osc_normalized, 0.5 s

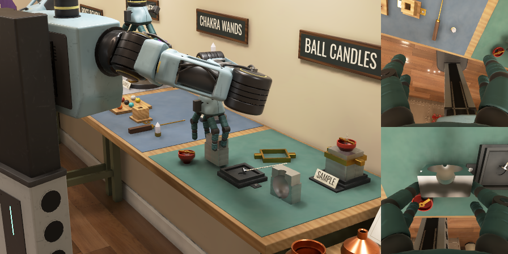R 353 -220 80, -1 0 -100, -26 -96 1, 65, tips 19 -39 131, 19 42 131, -19 52 131, -19 -52 131. L 385 109 295, 0 0 -100, 0 -100 0, 112, tips 19 66 131, 19 -66 131, -19 -66 131, -19 66 131. Camera -776 -1222 643, 68 65 -33, 69 -73 -1

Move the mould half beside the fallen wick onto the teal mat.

[0.001, -0.003, -0.044, 0.000, 0.000, 0.000, 0.11, 0.000, 0.000, 0.000, 0.000, 0.000, 0.000, 0.000, 0.000, 0.000, 0.000, 0.000, 0.000, -0.002, -0.001, 0.001, 0.000, 0.000, 0.000, -1.00, 0.000, 0.000, 0.000, 0.000, 0.000, 0.000, 0.000, 0.000, 0.000, 0.000, 0.000, 0.000]
